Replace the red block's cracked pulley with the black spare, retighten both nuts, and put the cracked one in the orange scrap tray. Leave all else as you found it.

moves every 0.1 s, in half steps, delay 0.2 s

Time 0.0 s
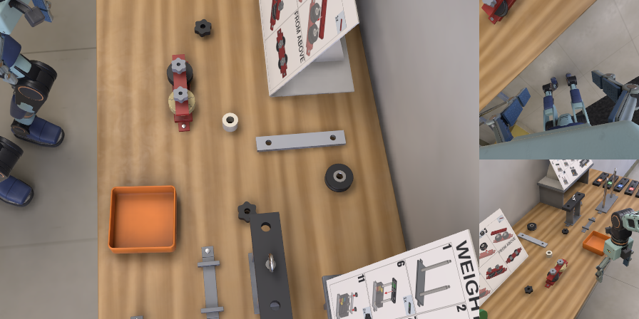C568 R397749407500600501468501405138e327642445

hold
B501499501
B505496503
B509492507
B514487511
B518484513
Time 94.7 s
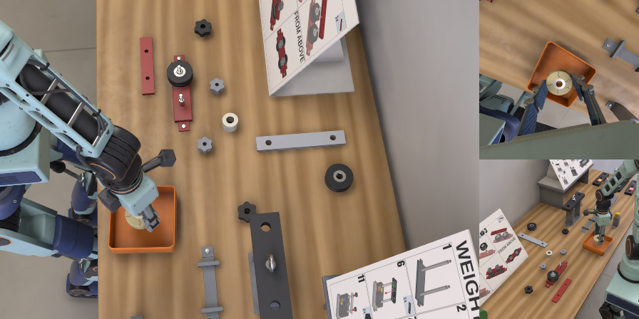C568 R451782335500600500573500432057e401642358

R499528502
R499516502
R500506500
hold
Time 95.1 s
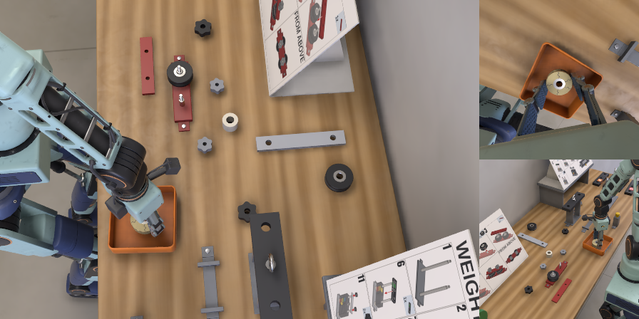C568 R452790335500600500573500432057e408645350

hold
R500502500500500500513
hold
hold
hold
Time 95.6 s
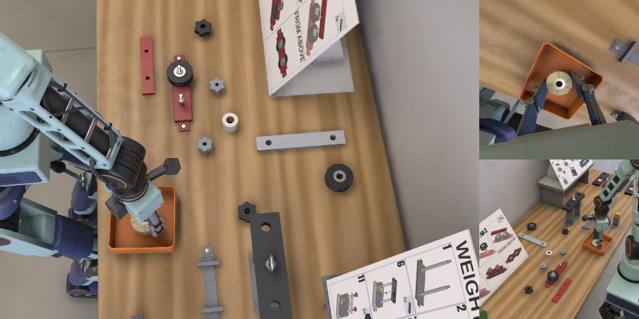C568 R452790335500600500573500432059e408646350

R500488500
R498466499
R502440501
R508420505500502500500
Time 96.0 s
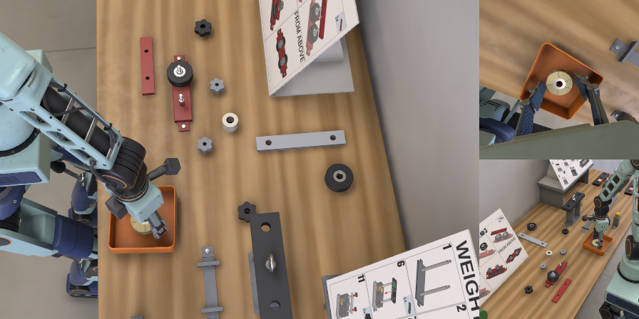C568 R452790335500600500573500432070e408645350

R531426519502506501500
R562452536502510501500
R585478548502510501500
R591494554500510500500
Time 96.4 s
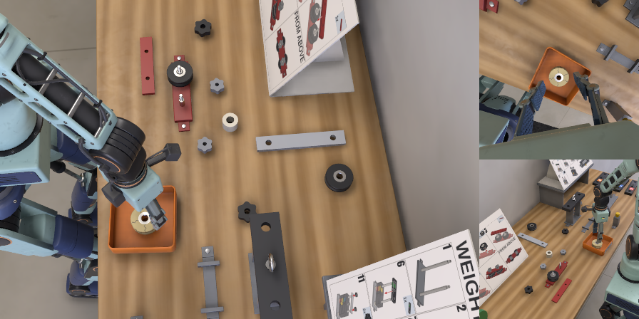C568 R454776336501600499572499431070e399641361

R594498554500510500500
R597500553501510498500
R595502548501512498500
R597500541501512498500
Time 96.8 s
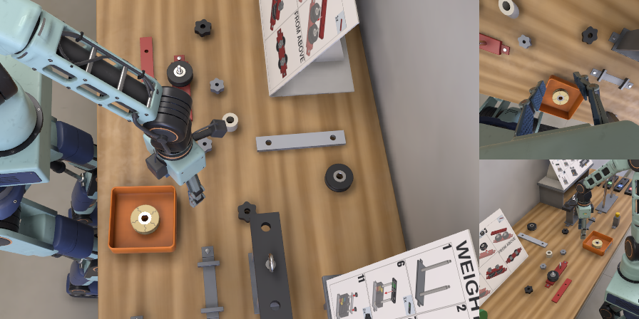C568 R475772348499600500566500425070e409644357

R599500534501510498500
R601500527501510498500e570540487
R602500521499510497500e568544488
R602500514499510497500
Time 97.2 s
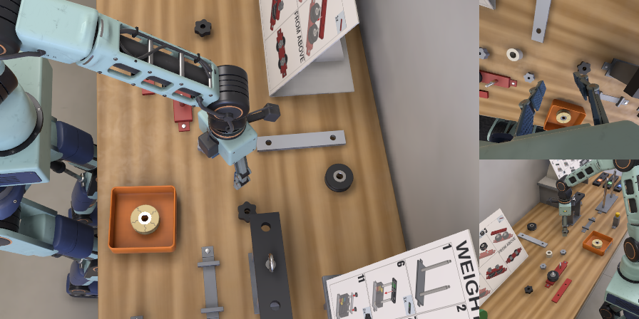C568 R496772357499600500559501420070e425651355

R605500506501512498500
R606500500501512498500
R605502497499510497500
R606502496499510497500
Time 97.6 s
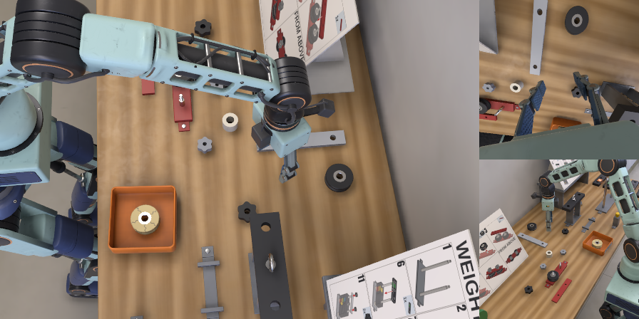C568 R519772361499600500553501415070e442663353

R600514494499510497500
R587534493499510497500
R561544496500508496500
R534544498
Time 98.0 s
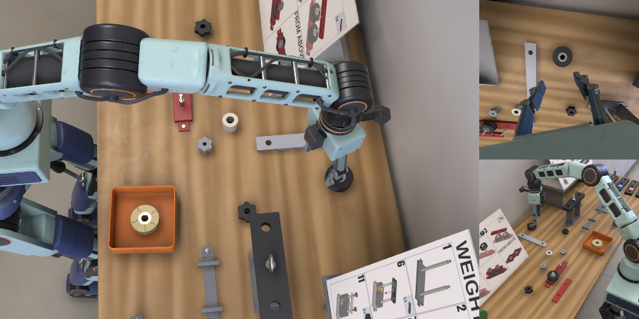C568 R542773360498600500546501411070e458681356

R513530498
R503514499
hold
hold
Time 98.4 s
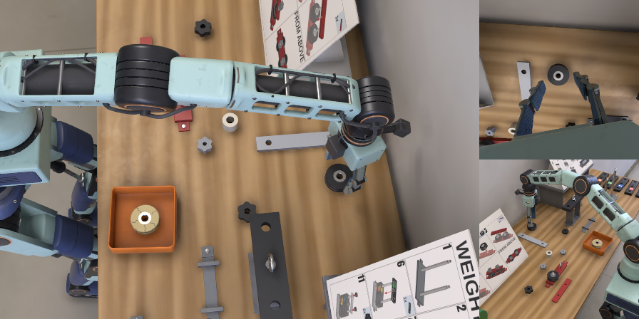C568 R551782360499600500543501410070e465693357

hold
hold
R503512502
R506526506500502500500
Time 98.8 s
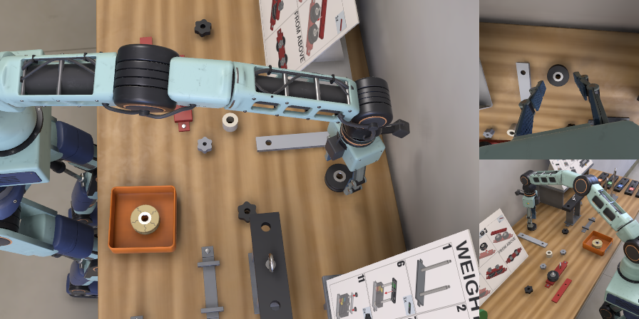C568 R551782360500600500543500410070e465693357

R506536506
R501536503
R500528500
R500518500
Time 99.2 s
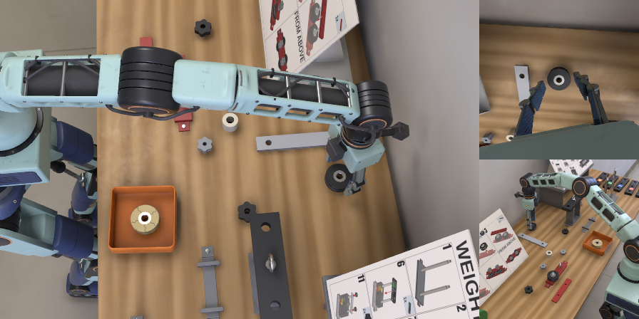C568 R552787361500600500542500409070e466696358

R500510500
hold
hold
hold
